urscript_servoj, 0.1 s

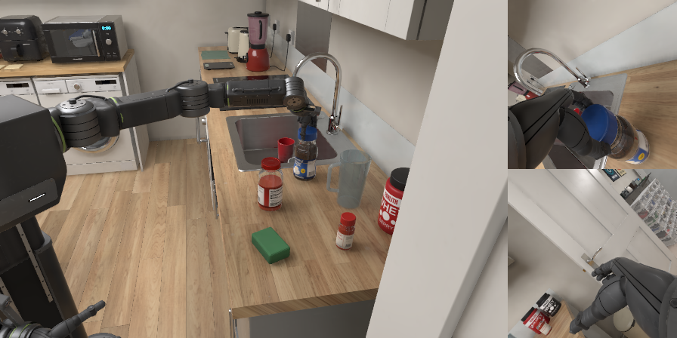R joints 33 50 -75 128 131 39 4, 445 -16 141, 31 95 0, 95 -31 0, 78, tips 13 -6 105, 17 84 106, 3 84 105, -11 85 102, -23 83 88. L joints 87 77 -84 41 52 -71 64, 387 811 174, 0 6 -100, 9 -99 -6, 59, tips 13 -4 104, 20 -75 105, 5 -76 105, -8 -36 47, -18 -35 43. Torso joints 791. Camera 875 -180 680, -50 70 -51, 81 58 0
servoj([0.5832, 0.8728, -1.3042, 2.2342, 2.2938, 0.6833, 0.0670]) # right
rq_move(10) # right
set_thumb([0.013, -0.006, 0.105]) # right
set_index([0.017, 0.084, 0.106]) # right
set_middle([0.003, 0.084, 0.105]) # right
set_ring([-0.011, 0.085, 0.102]) # right
set_little([-0.023, 0.083, 0.088]) # right
servoj([1.5193, 1.3498, -1.4619, 0.7071, 0.9007, -1.2421, 1.1119]) # left
rq_move(68) # left
set_thumb([0.013, -0.004, 0.104]) # left
set_index([0.020, -0.075, 0.105]) # left
set_middle([0.005, -0.076, 0.105]) # left
set_ring([-0.008, -0.036, 0.047]) # left
set_little([-0.018, -0.035, 0.043]) # left
set_torso([0.791])

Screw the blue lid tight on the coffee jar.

rq_move(8) # right
set_little([-0.023, 0.085, 0.088]) # right
servoj([1.5025, 1.3139, -1.4453, 0.6159, 0.9606, -1.2286, 1.0530]) # left
rq_move(115) # left
set_thumb([0.014, -0.016, 0.104]) # left
set_index([0.019, -0.069, 0.106]) # left
set_middle([0.005, -0.070, 0.105]) # left
set_ring([-0.009, -0.035, 0.047]) # left
set_little([-0.018, -0.034, 0.044]) # left
